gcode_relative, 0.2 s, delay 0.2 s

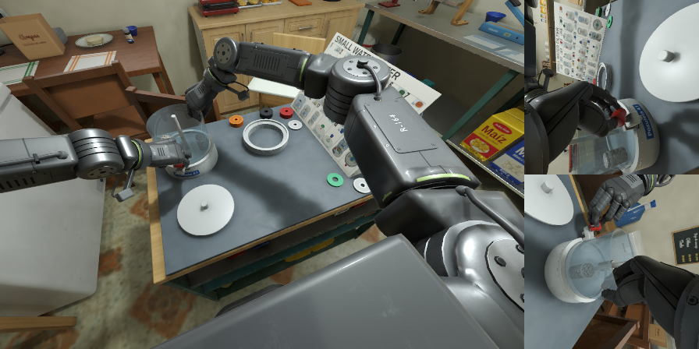R 652 -37 159, 41 11 -90, -26 97 0, 0, tips 15 34 104, 22 44 105, 7 44 105, -8 36 47, -18 35 43. L 523 64 123, 54 1 -84, 1 100 2, 9, tips 8 -33 102, 23 -56 106, 6 -53 104, -9 -36 47, -18 -35 43. Base. Head -22 54. Camera 122 -27 533, 55 -22 -81, -37 -93 0

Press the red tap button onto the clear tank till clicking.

T2 G91 G1 X0.5 Y-0.8 Z2.4 A6.8 B-1.2 C-1.5 S0.0
T2 M100 (thumb) 0.0 0.1 -1.0
